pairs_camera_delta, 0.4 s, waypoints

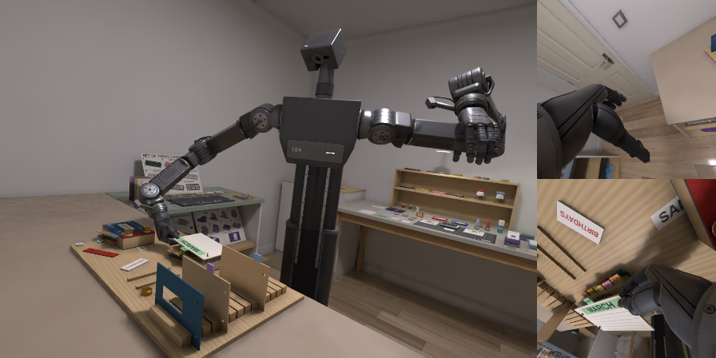R -304 195 918, 84 26 -48, -18 96 20, 0, tips 12 35 104, 20 43 105, 6 44 105, -8 34 48, -18 34 43. L 428 -45 608, -10 99 12, 29 -8 95, 81, tips 13 10 103, 18 -89 104, 3 -90 105, -11 -90 102, -24 -88 86. Base. Camera 400, 10 -99 -12

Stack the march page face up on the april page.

R: position x=+0 y=+1 z=+1 rotation rx=-0.1 ry=+1.1 rz=+0.1 thumb thumb_x=+7 thumb_y=+40 thumb_z=-29 index index_x=-5 index_y=-21 index_z=-12 middle middle_x=-3 middle_y=-20 middle_z=-15 ring ring_x=+0 ring_y=+0 ring_z=+1 little little_x=+0 little_y=+0 little_z=+0 | L: position x=+0 y=+0 z=+1 rotation rx=+0.0 ry=+0.0 rz=+0.1 | base forward=+0 left=+0 turn_left=+0.0
